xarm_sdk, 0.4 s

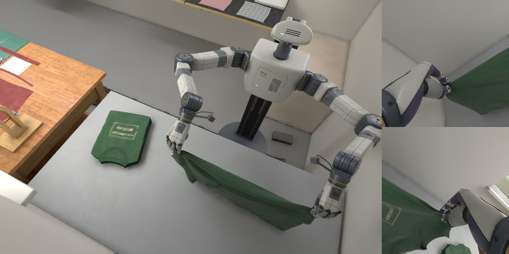R 746 -233 376, 25 0 -97, 97 3 25, 1, tips 13 36 125, 21 52 126, 2 52 126, -13 49 122, -28 49 109. L 730 356 375, 26 1 -97, -97 -4 -26, 0, tips 17 -38 125, 21 -52 126, 9 -51 126, -13 -47 122, -28 -49 109. Base. Camera 1159 -1 1299, -50 -22 -84, -45 89 4
right.set_servo_cartesian([746.5, -233.0, 375.9, 165.3, 0.4, 91.6])
right.set_gripper_position(10)
right.move_thumb(12.7, 35.9, 124.8)
right.move_index(20.8, 51.8, 126.1)
right.move_middle(1.8, 52.2, 126.0)
right.move_ring(-12.7, 48.7, 122.2)
right.move_little(-27.6, 48.6, 109.5)
left.set_servo_cartesian([730.3, 356.3, 374.8, -165.2, 0.1, -87.9])
left.set_gripper_position(0)
left.move_thumb(17.1, -37.7, 125.2)
left.move_index(21.1, -51.8, 126.1)
left.move_middle(8.6, -51.4, 126.0)
left.move_ring(-12.6, -46.9, 121.5)
left.move_little(-27.9, -49.2, 109.1)
base.move(0.0, 0.0, 0.0)

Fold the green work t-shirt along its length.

right.set_servo_cartesian([746.1, -233.2, 423.9, 165.4, 0.4, 91.6])
right.set_gripper_position(0)
right.move_thumb(21.1, 79.3, 100.3)
right.move_index(18.2, 26.9, 113.9)
right.move_middle(4.5, 39.6, 119.1)
right.move_ring(-12.2, 47.2, 121.1)
left.set_servo_cartesian([729.7, 355.9, 423.1, -165.2, 0.0, -87.8])
left.move_thumb(21.2, -80.7, 100.4)
left.move_index(18.5, -25.5, 113.3)
left.move_middle(4.7, -37.9, 118.4)
left.move_ring(-12.6, -46.9, 121.1)
base.move(-0.1, 0.1, 0.0)
